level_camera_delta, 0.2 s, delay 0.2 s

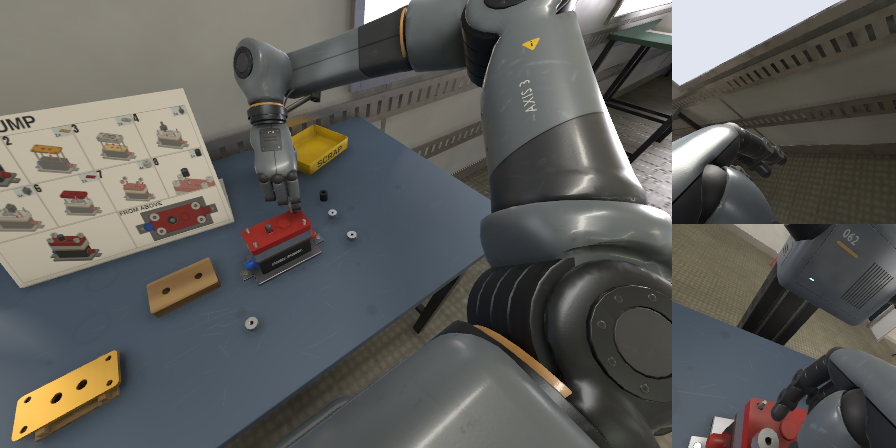R -88 330 363, 1 100 1, 15 1 -99, 15, tips 17 24 123, 25 68 125, 6 44 75, -13 40 66. L -620 274 -151, -1 100 0, 97 1 -23, 96, tips 17 13 122, 29 -106 123, 6 -107 125, -18 -107 121. Base. Camera 1285, 0 74 67, 100 0 0

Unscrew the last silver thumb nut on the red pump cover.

R501504503500609501501t500500500i500500500m500500500r500500500 L500500500
